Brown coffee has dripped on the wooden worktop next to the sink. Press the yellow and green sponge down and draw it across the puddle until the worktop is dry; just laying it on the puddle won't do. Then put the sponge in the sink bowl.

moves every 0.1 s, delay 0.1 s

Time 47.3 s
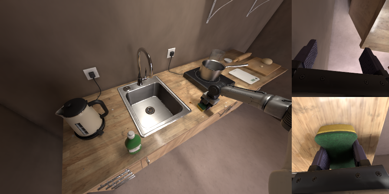C547 R611653365500600501550501413047e639576295 L361603250500600500588500547094e436524253

R476504500
R474504515
R477503525
R479502529
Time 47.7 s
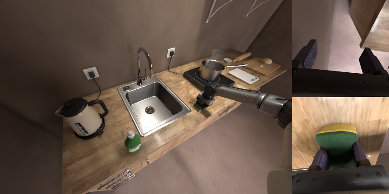C548 R603653367500600500550500413047e637577298 L361603250500600500588500547094e436524254

R480502530
R480503530
R480503530
R480502530
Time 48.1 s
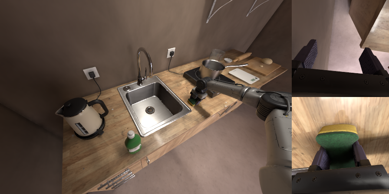C548 R596653380500600499550499413047e625578308 L361603250500600500588500547094e436524254

R480502529501500500500
R482503527
R485503523
R489502514
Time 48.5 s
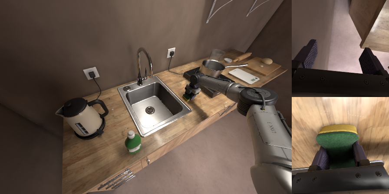C548 R589653392500600499550499413047e612580317 L361603250500600500588500547094e436524253

hold
hold
R498503500
R499498500500500500500
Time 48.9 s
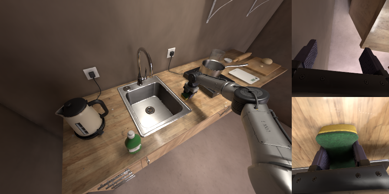C548 R587653394500600500550500413047e607581319 L361603250500600500588500547094e436524253

R497486499
R494473498
R486463495
R475463490
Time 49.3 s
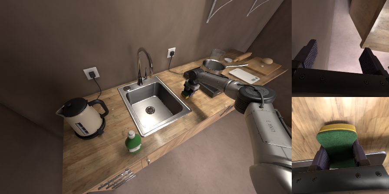C548 R586645393501600500549499413047e609579319 L361602250500600500588500547094e436524253

R463474484
R456487480e499489500 Le500500500
R453496479e494491502
R453499479500500501500
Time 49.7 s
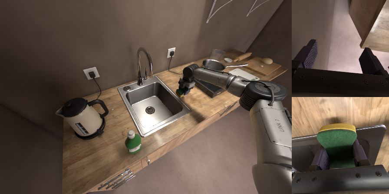C548 R569635386501600500550500413047e611573318 L361602250500600500588500547094e436524253

R453501479
R453503479
R454511480
R457519482e478504509
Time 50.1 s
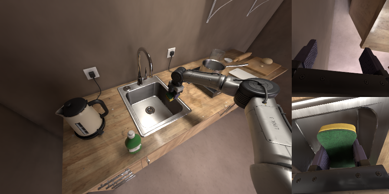C548 R548636377500600500550500413047e606572320 L361602250500600500588500547094e436524253

R466531485
R475540489
R485547493
R492549497
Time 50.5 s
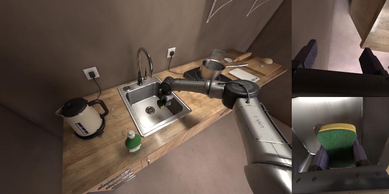C548 R534651371500600500550500413047e597576324 L361602250500600500588500547094e436524253

R498551499e486523502
R500551500e485523501
R500551500e484526500
R500550500e483528499
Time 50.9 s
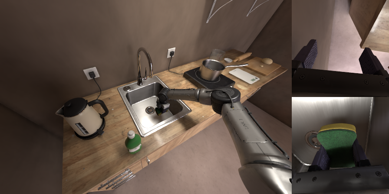C548 R533674370500600500549500413047e590587325 L361602250500600500588500547094e436524253

R500542500
R500532500
R500522501
R501515501
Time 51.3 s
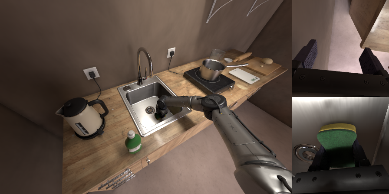C548 R533691370500600500550500413047e583598324 L361602250500600500588500547094e436524253

R501508500
hold
hold
R500500500500500500537
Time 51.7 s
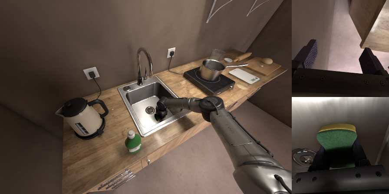C548 R533694370500600500550500413047e581601323 L361602250500600500588500547094e436524253

hold
hold
hold
hold
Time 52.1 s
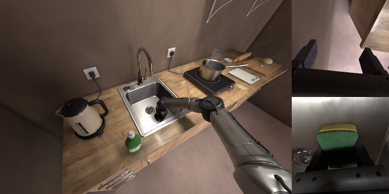C548 R533694370500600500550500413060e581601323 L361602250500600500588500547094e436524253

hold
hold
hold
R500497500
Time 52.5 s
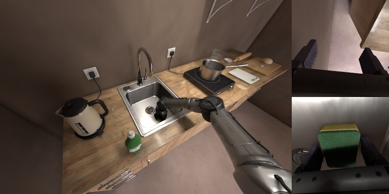C548 R533694370500600500550500413084e581601323 L361602250500600500588500547094e436524253

R500485500
R501470501
R501459501e516472503
R501453500e516469503
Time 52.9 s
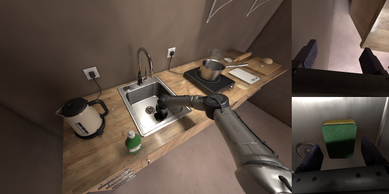C548 R533685370500600500550500413084e585597324 L361602250500600500588500547094e436524253

R500450500
R500450500
R500450500
R501450499
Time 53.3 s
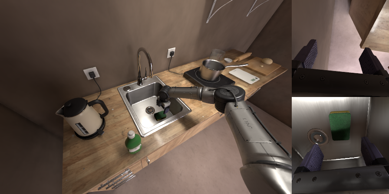C548 R533663370500600500550500413084e592585325 L361603250500600500588500547094e436524253

R503451495e515474497
R506452491
R509454486
R510458482
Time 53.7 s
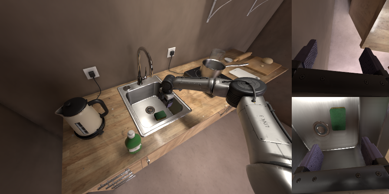C548 R535640368500600500550501413084e599573323 L361601250500600500588500547094e436523253

R509468482500500500500
R507478485
R504490492
hold
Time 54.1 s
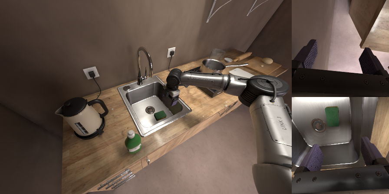C548 R539627361499600501550501413084e608568319 L361602250500600500588500547094e436523253

hold
hold
hold
hold
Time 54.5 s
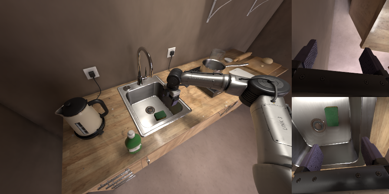C548 R539627361500600500550501413084e608567319 L361602250500600500588500547094e436523253

hold
hold
hold
hold
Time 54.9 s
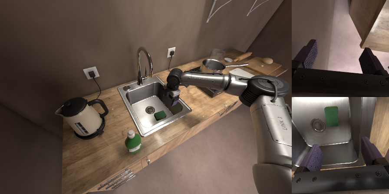C548 R539627361500600500550501413084e608567319 L361602250500600500588500547094e436523253

hold
hold
hold
hold
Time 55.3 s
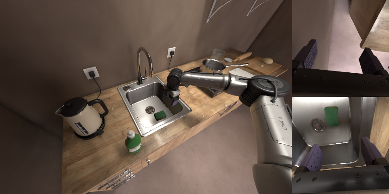C548 R539627361500600500550501413084e608567319 L361602250500600500588500547094e436523253

hold
hold
hold
hold
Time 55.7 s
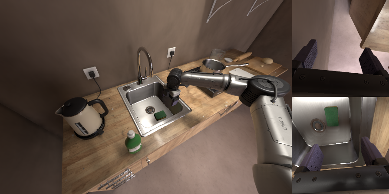C548 R539627361500600500550501413084e608567319 L361602250500600500588500547094e436523253

done
